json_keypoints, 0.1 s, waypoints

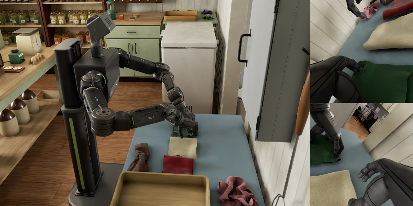R 538 -254 852, 7 5 -100, 84 53 9, 45, tips 13 11 104, 20 68 105, 5 68 105, -8 34 55, -18 33 50. L 537 -86 775, 6 -5 -100, -80 60 -7, 81, tips 13 11 103, 20 -83 105, 5 -88 104, -8 -34 56, -17 -33 50. Base. Camera 561 -1469 1675, -13 87 -47, 99 13 -3
{"right": {"points": [529.6, -259.6, 971.9, 510.9, -271.1, 849.5, 565.5, -236.8, 855.1], "thumb": [13.0, 10.8, 104.1], "index": [19.7, 68.2, 105.2], "middle": [5.0, 67.9, 105.1], "ring": [-8.1, 33.9, 55.4], "little": [-18.0, 33.0, 50.3]}, "left": {"points": [530.0, -80.4, 895.2, 496.8, -56.0, 771.7, 576.9, -116.5, 779.3], "thumb": [12.6, 10.8, 102.9], "index": [20.1, -82.5, 105.4], "middle": [4.7, -88.0, 104.2], "ring": [-8.4, -33.6, 56.0], "little": [-17.4, -32.8, 50.1]}, "base": [0.0, 0.0, 0.000]}

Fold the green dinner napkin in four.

{"right": {"points": [529.4, -259.6, 971.4, 510.1, -270.9, 849.2, 564.9, -237.2, 854.5], "thumb": [13.0, 11.1, 104.1], "index": [19.7, 68.0, 105.2], "middle": [4.9, 68.7, 105.0], "ring": [-8.2, 34.0, 55.1], "little": [-17.6, 32.5, 49.5]}, "left": {"points": [532.7, -82.2, 895.2, 500.6, -58.3, 771.5, 579.9, -118.1, 779.6], "thumb": [13.1, 10.3, 102.7], "index": [20.1, -86.1, 105.4], "middle": [4.8, -91.5, 104.5], "ring": [-8.3, -33.8, 56.0], "little": [-17.2, -33.0, 49.9]}, "base": [0.5, 0.0, 0.000]}
